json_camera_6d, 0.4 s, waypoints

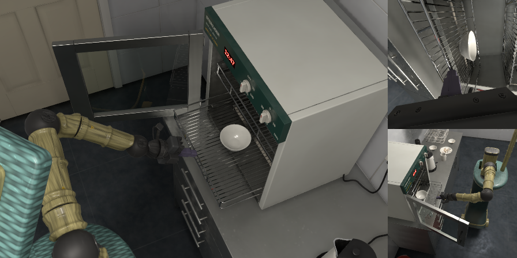R -3 88 1570, 83 13 54, 51 -59 -63, 0. Camera 1381, 2 -58 -82
{"arm": {"position": [-0.003, 0.088, 1.570], "rotation": [-0.235, -0.799, 0.553, 0.508, -0.586, -0.631], "gripper": 0.000}}

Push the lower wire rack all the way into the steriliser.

{"arm": {"position": [0.058, 0.065, 1.588], "rotation": [-0.234, -0.800, 0.552, 0.506, -0.585, -0.633], "gripper": 0.000}}
